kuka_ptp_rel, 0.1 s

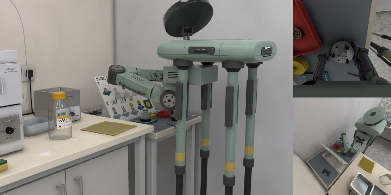R joints -11 106 77 143 69 85 -36, 349 -255 21, 0 0 -100, -99 12 0, 55. Torso joints 609. Base. Camera -638 1530 477, 55 -82 -16, -83 -56 0

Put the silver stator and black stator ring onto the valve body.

GRIP(46.4)
